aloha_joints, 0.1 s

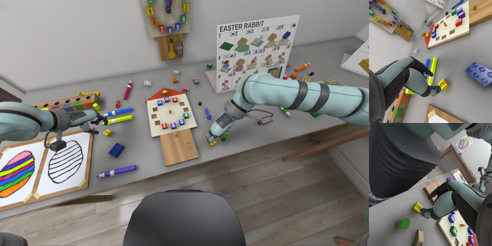R joints 78 66 -67 121 134 -75 -39, 379 -110 823, 0 0 -100, -55 84 0, 18, tips 13 18 104, 13 60 105, 5 37 63. L joints 38 112 -45 134 78 -28 36, 422 317 822, 0 0 -100, -87 50 0, 18, tips 12 -18 104, 13 -60 105, 5 -37 62. Torso joints 144. Base. Head 0 45. Camera 206 1 1235, 50 0 -87, 0 -100 0
[0.661, 1.949, -0.787, 2.347, 1.356, -0.497, 0.623, 0.23, 0.012, -0.018, 0.104, 0.013, -0.060, 0.105, 0.005, -0.037, 0.062, 1.364, 1.158, -1.166, 2.120, 2.342, -1.306, -0.680, 0.22, 0.013, 0.018, 0.104, 0.013, 0.060, 0.105, 0.005, 0.037, 0.063, 0.144, 0.000, 0.000, 0.000, -0.001, 0.786]

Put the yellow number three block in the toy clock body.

[0.642, 1.902, -0.797, 2.330, 1.307, -0.513, 0.647, 0.22, 0.012, -0.018, 0.104, 0.013, -0.060, 0.105, 0.005, -0.037, 0.062, 1.364, 1.158, -1.166, 2.119, 2.341, -1.306, -0.680, 0.22, 0.013, 0.018, 0.104, 0.013, 0.060, 0.105, 0.005, 0.037, 0.063, 0.144, 0.000, 0.000, 0.000, -0.003, 0.786]
